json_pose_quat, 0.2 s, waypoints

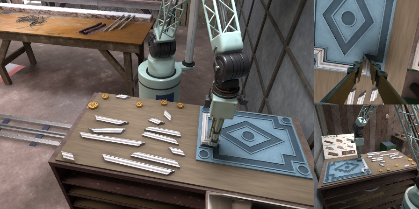R 720 22 76, 0 0 -100, 90 -44 0, 24. Base. Camera 1277 -378 786, -74 21 -64, 26 96 1
{"arm": {"position": [0.720, 0.022, 0.076], "rotation": [0.000, -0.849, -0.528, 0.000], "gripper": 0.024}, "base": [0.000, 0.000, 0.000]}

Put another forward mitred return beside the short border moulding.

{"arm": {"position": [0.720, 0.022, 0.069], "rotation": [0.001, -0.849, -0.529, 0.000], "gripper": 0.015}}
